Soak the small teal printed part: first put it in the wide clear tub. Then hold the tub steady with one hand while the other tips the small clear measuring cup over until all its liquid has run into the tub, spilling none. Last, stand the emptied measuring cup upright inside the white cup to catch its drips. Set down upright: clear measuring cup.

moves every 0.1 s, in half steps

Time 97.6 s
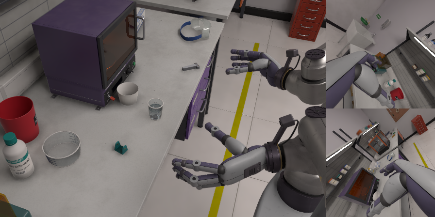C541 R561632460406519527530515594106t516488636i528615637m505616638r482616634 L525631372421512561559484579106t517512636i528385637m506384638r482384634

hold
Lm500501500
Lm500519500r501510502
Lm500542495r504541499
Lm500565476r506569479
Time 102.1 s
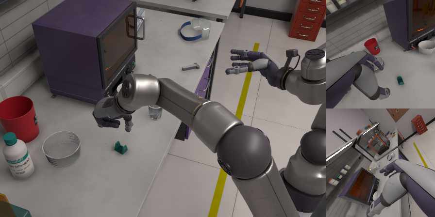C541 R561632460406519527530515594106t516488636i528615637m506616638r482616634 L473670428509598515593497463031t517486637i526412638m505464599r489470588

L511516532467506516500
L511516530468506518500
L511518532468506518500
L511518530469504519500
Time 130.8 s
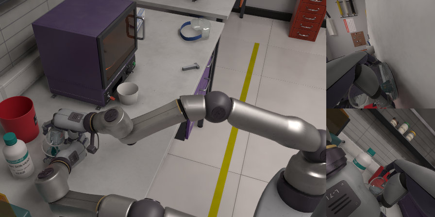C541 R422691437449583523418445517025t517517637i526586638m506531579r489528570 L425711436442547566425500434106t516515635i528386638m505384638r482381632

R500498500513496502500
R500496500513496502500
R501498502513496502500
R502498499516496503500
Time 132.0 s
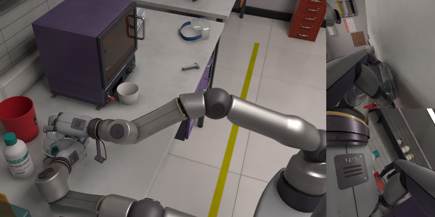C541 R422689439440564548422439485025t517517637i526586638m506531579r489528570 L425711436442547566425500434106t516515635i528386638m506384638r482381632

R501500502513498502500
hold
hold
hold
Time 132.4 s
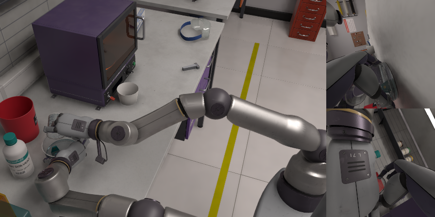C541 R422689440440562551422439482025t517517637i526586638m505531579r489528570 L425711436442547566425500434106t516515635i528386638m506384638r482381632

hold
hold
hold
hold
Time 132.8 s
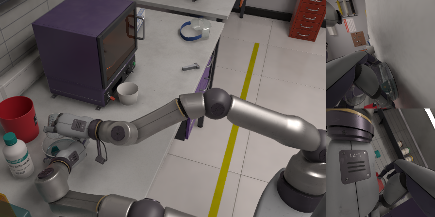C541 R422689440440562551422439482025t517517637i526586638m505531579r489528570 L425711436442547566425500434106t516515635i528386638m505384638r482381632

R499498503496500499500
R499498504489502498500
R502496506480504497500
R504492505473506495500
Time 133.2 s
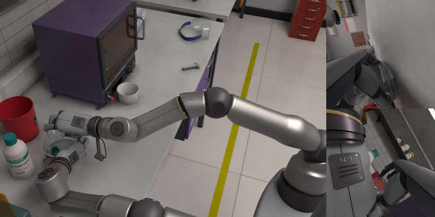C541 R422689440442568545421439490025t517517637i526586638m506531579r489528570 L425711436442547566425500434106t516515635i528386638m506384638r482381632

R506486506468508494500
R506484504466508495500
R506488500465508495500
R505490496465510495500
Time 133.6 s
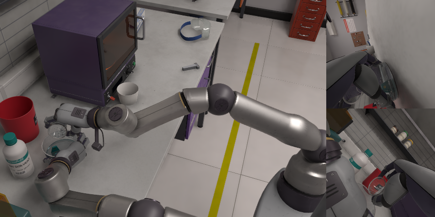C541 R424686440447580529419443511025t517517637i526586638m505531579r489528570 L425711436442547566425500434106t516515635i528386638m505384638r482381632

R503488497465512495500
R501488502465512495500
R501488508465510497500
R500490511468510499500
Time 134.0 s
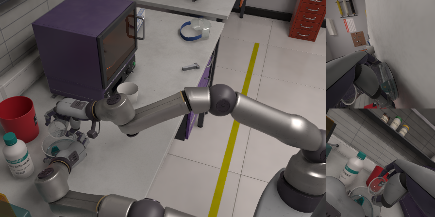C541 R424684440451586511419450531025t517517637i526586638m505531579r489528570 L425711436442547566425500434106t516515635i528386638m506384638r482381632

R500492511470512498500
R501494508470510498500
R501494510473510501500
R500494511475510500500
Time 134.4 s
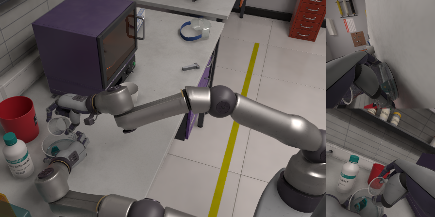C541 R424683442451587497422458546025t517517637i526586638m505531579r489528570 L425711436442547566425500434106t516515635i528386638m505384638r482381632

R501496508477508500500
R502498506479508501500
R501498508480508503500
R500498506480508503500
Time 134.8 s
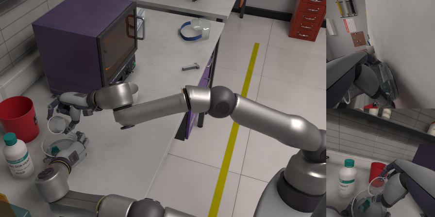C541 R424682443450585484425467558025t517517637i526586638m505531579r489528570 L425711436442547566425500434106t516515635i528386638m506384638r482381632

R502498506479506501500
R502498506479506501500
R502498506480506503500
R504496505480506503500
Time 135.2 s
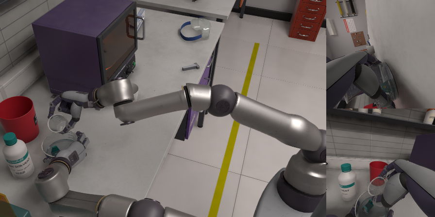C541 R424682444447581473429475565025t517517637i526586638m506531579r489528570 L425711436442547566425500434106t516515635i528386638m505384638r482381632

R506492506477506502500
R510490509479506501500
R522482515479506501500
R537474521480504498500
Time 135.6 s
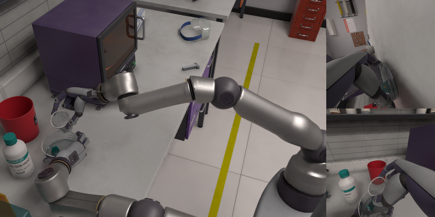C541 R428678446445575463432486572025t516517637i526586638m505531579r489528570 L425711436442547566425500434106t516515635i528386638m506384638r482381632

R560468532483502493500
R578466542484498491500
R586470552485496488500
R588480556487496488500
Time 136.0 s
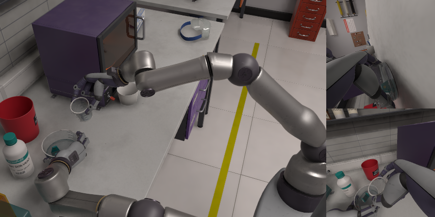C541 R444671455450573453431499572025t516517637i526586638m505531579r489528570 L425711436442547567425500434106t516515635i528386638m505384638r482381632

R584488558488496489500
R580494565484496491500
R574498574482496496500
R569502582481498500500
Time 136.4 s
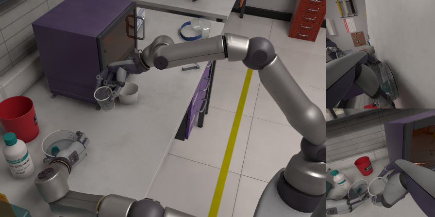C541 R461670469454569444429510570025t516517637i526586638m505531579r489528570 L425711436442547567425500434106t516515635i528386638m506384638r482381632

R559508590482500504500
R550510595484502508500
R543516597483504512500
R535518600484504516500 Lt501497501r500499500
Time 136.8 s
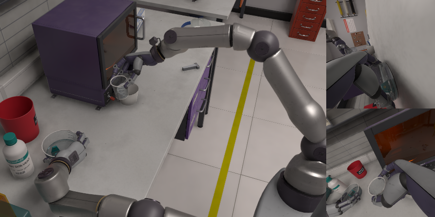C541 R471672487449559438430513570025t516517637i526586638m506531579r489528570 L425711436442547567425500434106t516515635i528386638m505384638r482381632

R527524603487508517500
R520526601491510516500
R515528592495512510500 Lt501497501i500502501
R510530577499512504500 Lt501496501m499502500r500501500
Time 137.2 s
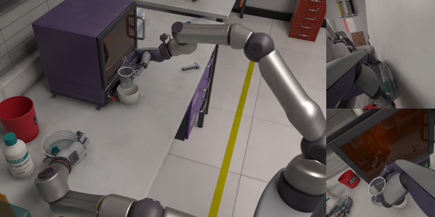C541 R475678510438549439435511575025t516517637i526586638m505531579r489528570 L425711436442547566425500434106t517514635i528386638m506384638r482380632

R505530556501510502500 Li500503501
R502528535500506500500 Lt500496501i500503501
R500516517 Lt500495502i500503501m499503501
R500506506 Li501503501
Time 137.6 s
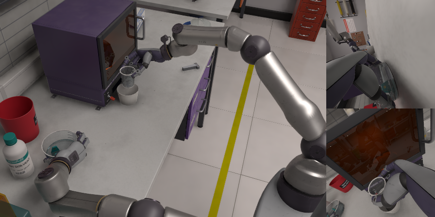C541 R476682517435548441437510577025t516517637i526586638m506531579r489528570 L425711436442547566425500434106t517514635i528387638m505385638r482381632

Li501503501
Li501502501r500499500
Lt500496501i501502501m499502500
R499508498 Lt500497501i501501501
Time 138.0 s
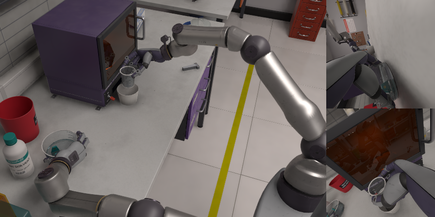C541 R476682517435549441437510577025t516517637i526586638m506531579r489528570 L425711436442547566425500434106t517514635i528387638m505385638r482380632

R499516498 Lm500501500
R500528500 Lm500502500
R502536499
R502546499 Lt500497501m500501500
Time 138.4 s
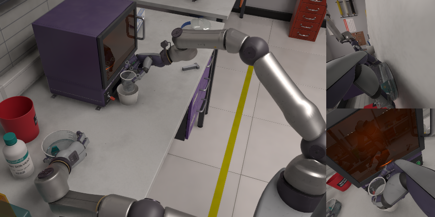C541 R476689517435549441437510577025t516517637i526586638m506531579r489528570 L425711436442547566425500434106t517515635i528387638m506384638r482380632

R499548498
R500542500 Lt500498500
R500532500
R500524500
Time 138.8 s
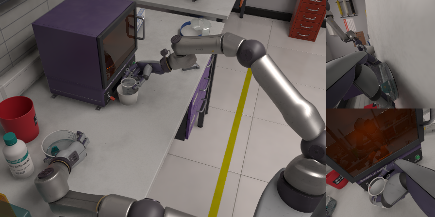C541 R476697517435549441437510577025t516517637i526586638m505531579r489528570 L425711436442547566425500434106t517514635i528387638m505384638r482380632

R500520500 Lt499495501i500503500m500503500r500501500
R500514500 Lt499491502i500505501m500504500
R500512500 Lt499494502i500503501m500502500
R500510500 Lt500496501i501502501
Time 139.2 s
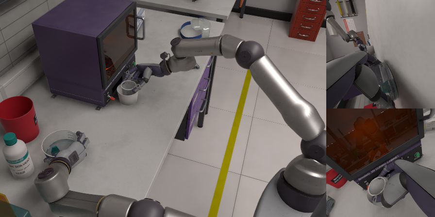C541 R476700517435549441437510577025t516517637i526586638m505531579r489528570 L425711436442547566425500434106t516513635i528387638m506385638r482381632

R500508500 Lt500498501i501501501r500499500
Li501501500m500501500
Lt499499500
hold
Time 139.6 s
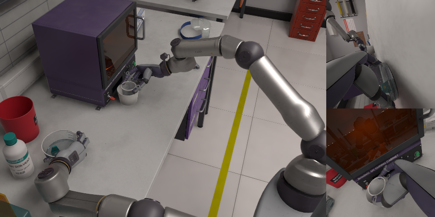C541 R476701517435549441437510577025t517517637i526586638m506531579r489528570 L425711436442547566425500434106t517514635i528387638m506385638r482380632

Lt500498501
Rt500510499i499489499 Lt500498501
Rt500503500i500496500 Lt500499500m500501500
Rt500499500i500501500 Lt500500499i500499500m500499500
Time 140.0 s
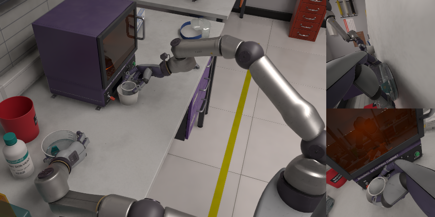C541 R476701517435549441437510577026t517517637i526586639m506531579r489528570 L425711436442547566425500434106t517514635i528387638m505385638r482380632

Rt500499500i500501500 Lt500501500m500498500r500498499
Rt500498500i500502500 Lt500502500i500497499m500497499r500497498
Rt500497500i500502500 Lt500503499i500497498m500497498r500496498
Rt500494500i501506500m500500503r500500503 Lt500505497i501489495m500494496r499494496
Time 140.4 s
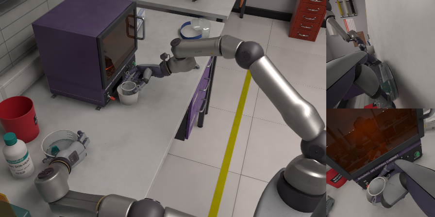C541 R476701517435549441437510577028t517515637i526587638m506531579r489528570 L425711436442547566425500434106t517518634i529384637m505381636r482376630

R501494502t499492500i501508500m500502510r500501510 L503496497t500508495i501489493m500489493r499494495
R503484501t499491500i501509500m500504512r500501512 L507494491t499509494i501489492m500489493r499490492
R503472503i501507499m500503510r500502511 L512488485t498507495i501495495m500494496
R504464505t500499500i500500499m500503509r500502508 L518484479t498502497i500498498r500496498
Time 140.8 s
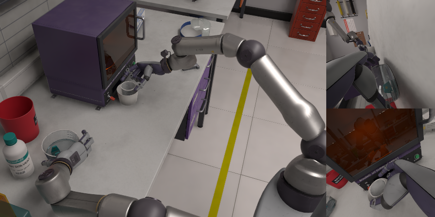C541 R476697517435549441437511577043t517506637i527596638m505535591r489529583 L427709433442547567425500434106t515527628i530372629m506371629r480366622

R510454509t500502500i500498500m500502507r500502505 L525476470t501500499r500501501
R512448511m500501506r500501503 L533468461r500504503
R515448514r500500502 L541460454t501500500r500504503
R519450517i500499500 L541456454
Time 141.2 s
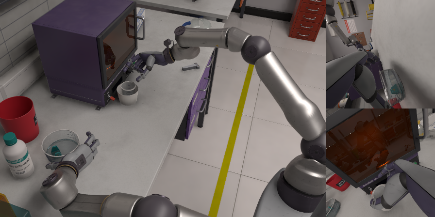C541 R479686520435549441437510577040t517508637i526594638m506536598r489531588 L434702425442546566425500434106t516526627i530372629m506371629r481370625

R519456519r500500501 L536458458
R516466516 L529468467
R513476512 L521474476
R510484511 L516482484
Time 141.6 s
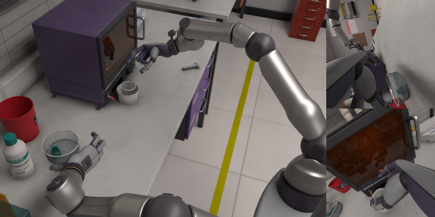C541 R483679523435549441437510577040t517508637i526593638m505536598r489531588 L440695418442547566425500434106t516526627i530372629m505371629r481370626

R506492506 L507490491
hold
hold
hold
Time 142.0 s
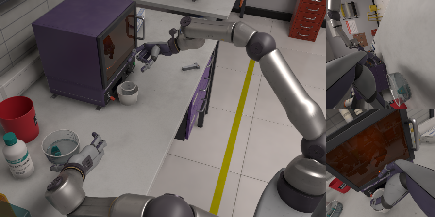C541 R483679524435549441437510577040t517508637i526593638m506536598r489531588 L441694417442547566425500434106t516526627i530372629m506371629r481370626

hold
hold
hold
hold
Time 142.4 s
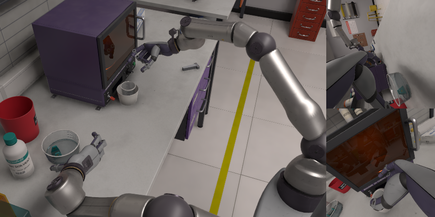C541 R483679524435549441437510577040t517508637i526593638m505536598r489531588 L441694417442547566425500434106t516526627i530372629m506371629r481370626

hold
hold
hold
hold
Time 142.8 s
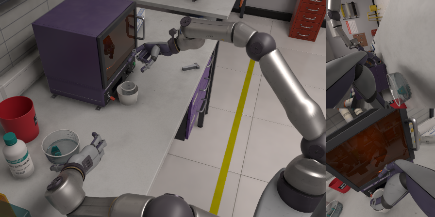C541 R483679524435549441437510577040t517508637i526593638m506536598r489531588 L441694417442547566425500434106t516526627i530372629m505371629r481370626

hold
hold
hold
hold
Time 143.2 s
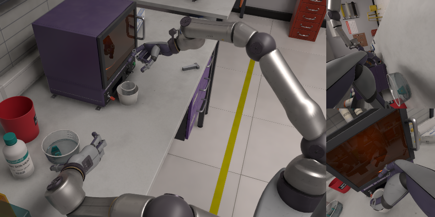C541 R483679524435549441437510577040t517508637i526593638m506536598r489531588 L441694417442547566425500434106t516526627i530372629m506371629r481370626

done
